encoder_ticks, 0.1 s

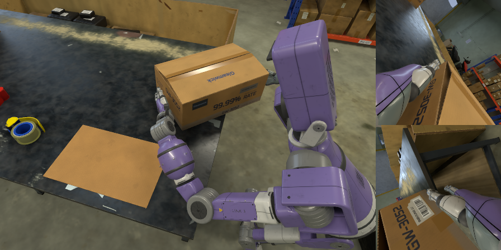R joints -8 27 76 88 123 -74 74, 245 -590 926, 82 41 39, 53 -30 -79, 49, tips 69 87 87, 35 146 93, 6 157 98, -23 148 94. L joints 87 7 -42 79 83 -50 59, 573 -181 1025, -39 -91 -12, -91 36 22, 27, tips 56 -104 74, 26 -139 102, 5 -153 102, -17 -145 97. Torso joints 346. Camera 333 515 1703, 17 -63 -76, -96 -28 2
1959,2355,2913,3046,3447,1208,2892,49,69,87,87,35,146,93,6,157,98,-23,148,94,3042,2128,1569,2950,2996,1476,2720,27,56,-104,74,26,-139,102,5,-153,102,-17,-145,97,346

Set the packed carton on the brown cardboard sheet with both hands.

1966,2327,2891,3108,3425,1252,2916,49,69,87,87,35,146,93,6,157,97,-23,148,94,3045,2091,1562,2897,2999,1488,2683,28,56,-104,74,27,-144,97,5,-153,102,-17,-145,97,346
